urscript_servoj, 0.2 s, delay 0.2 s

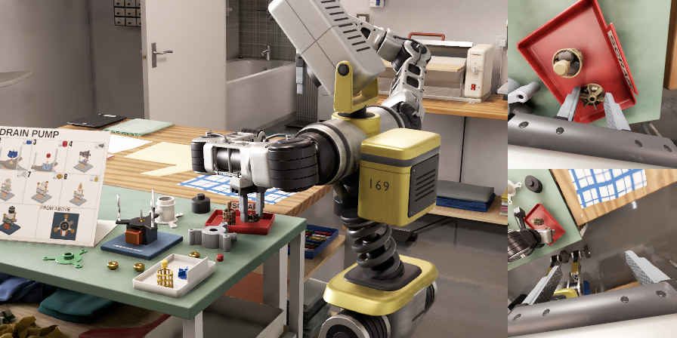R joints 145 62 -113 95 -63 115 -147, 370 -350 359, 0 0 -100, 0 -100 0, 110. L joints 81 -13 -94 62 -96 84 60, 421 -138 32, 0 0 -100, -26 -96 0, 41. Torso joints 444. Base. Camera -721 1378 704, 58 -77 -27, -80 -60 0
servoj([2.5305, 1.0892, -1.9655, 1.6541, -1.0957, 2.0003, -2.5581]) # right
rq_move(0) # right
servoj([1.4202, -0.2313, -1.6483, 1.0792, -1.6772, 1.4622, 1.0537]) # left
rq_move(161) # left
set_torso([0.444])
set_base([0.000, 0.000, 0.0000])

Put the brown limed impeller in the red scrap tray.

servoj([1.3940, -0.2357, -1.6677, 1.0642, -1.6940, 1.4360, 1.0482]) # left
rq_move(184) # left
set_base([0.000, 0.000, -0.0001])
